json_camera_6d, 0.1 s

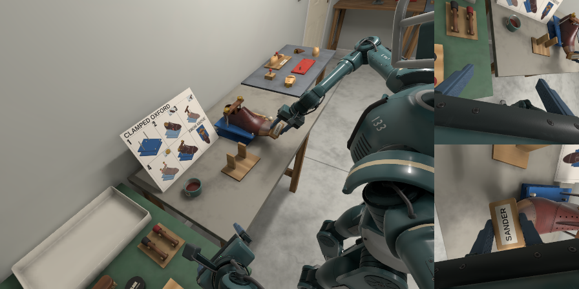R 279 -72 1065, -41 50 76, -86 -49 -14, 43. L 8 248 560, -11 4 99, 71 -70 11, 110. Base. Camera 1634, -9 -74 -66
{"right": {"position": [0.279, -0.072, 1.065], "rotation": [-0.304, 0.712, -0.633, -0.858, -0.493, -0.142], "gripper": 0.043}, "left": {"position": [0.008, 0.248, 0.560], "rotation": [-0.697, -0.715, -0.049, 0.708, -0.698, 0.108], "gripper": 0.110}, "base": [0.000, 0.000, 0.000]}

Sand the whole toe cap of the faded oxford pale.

{"right": {"position": [0.275, -0.075, 1.065], "rotation": [-0.326, 0.703, -0.632, -0.869, -0.487, -0.093], "gripper": 0.033}, "left": {"position": [0.008, 0.248, 0.560], "rotation": [-0.698, -0.715, -0.048, 0.708, -0.698, 0.108], "gripper": 0.110}, "base": [0.000, 0.000, 0.000]}
